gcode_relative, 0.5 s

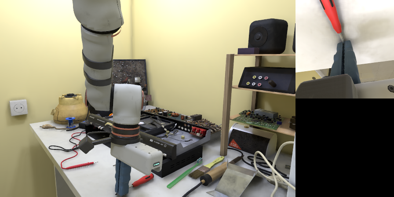R 100 -404 767, -8 7 -99, -62 -79 0, 2. Camera -353 -533 1070, 97 14 -19, 15 -99 0

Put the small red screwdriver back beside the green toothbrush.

G91 G1 X-3.4 Y-16.0 Z0.9 A0.0 B0.0 C0.0 S0.0
